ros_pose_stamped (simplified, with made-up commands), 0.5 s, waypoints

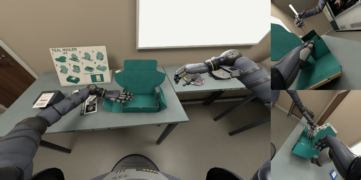R 500 -260 1059, -1 34 -94, 12 93 33, 34, tips 15 23 124, 21 72 125, 4 72 125, -13 70 121, -27 72 109. L 494 98 857, -9 -49 -87, 1 87 -49, 26, tips 49 -106 74, 27 -144 97, 4 -150 106, -18 -144 98, -40 -124 84. Base. Head 0 48. Camera 127 0 1412, 67 0 -74, 0 -100 0
right_pose: {position: {x: 0.5004, y: -0.2603, z: 1.0593}, orientation: {x: -0.057, y: -0.984, z: -0.171, w: 0.014}}
right_gripper: {position: 0.0343}
right_thumb: {thumb_x: 0.0153, thumb_y: 0.0226, thumb_z: 0.1245}
right_index: {index_x: 0.0212, index_y: 0.0717, index_z: 0.1254}
right_middle: {middle_x: 0.0036, middle_y: 0.0720, middle_z: 0.1252}
right_ring: {ring_x: -0.0127, ring_y: 0.0703, ring_z: 0.1213}
right_little: {little_x: -0.0271, little_y: 0.0719, little_z: 0.1089}
left_pose: {position: {x: 0.4940, y: 0.0976, z: 0.8566}, orientation: {x: -0.018, y: -0.966, z: 0.253, w: 0.042}}
left_gripper: {position: 0.0262}
left_thumb: {thumb_x: 0.0487, thumb_y: -0.1058, thumb_z: 0.0740}
left_index: {index_x: 0.0268, index_y: -0.1438, index_z: 0.0967}
left_middle: {middle_x: 0.0042, middle_y: -0.1501, middle_z: 0.1063}
left_ring: {ring_x: -0.0178, ring_y: -0.1445, ring_z: 0.0978}
left_little: {little_x: -0.0397, little_y: -0.1238, little_z: 0.0842}
base: {forward: 0.0000, left: 0.0000, turn_left: 0.000}
head: {pan: -0.002, tilt: 0.836}

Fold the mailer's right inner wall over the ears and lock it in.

right_pose: {position: {x: 0.5262, y: -0.2385, z: 1.0731}, orientation: {x: -0.236, y: -0.950, z: -0.199, w: 0.046}}
right_gripper: {position: 0.0273}
right_thumb: {thumb_x: 0.0148, thumb_y: 0.0269, thumb_z: 0.1239}
right_index: {index_x: 0.0207, index_y: 0.0684, index_z: 0.1250}
right_middle: {middle_x: 0.0036, middle_y: 0.0670, middle_z: 0.1245}
right_ring: {ring_x: -0.0126, ring_y: 0.0682, ring_z: 0.1213}
right_little: {little_x: -0.0271, little_y: 0.0695, little_z: 0.1089}
left_pose: {position: {x: 0.4928, y: 0.0980, z: 0.8481}, orientation: {x: -0.017, y: -0.968, z: 0.247, w: 0.050}}
left_gripper: {position: 0.0281}
left_thumb: {thumb_x: 0.0503, thumb_y: -0.1042, thumb_z: 0.0761}
left_middle: {middle_x: 0.0042, middle_y: -0.1532, middle_z: 0.1022}
left_ring: {ring_x: -0.0179, ring_y: -0.1443, ring_z: 0.0977}
left_little: {little_x: -0.0405, little_y: -0.1207, little_z: 0.0874}
base: {forward: 0.0001, left: 0.0000, turn_left: 0.000}
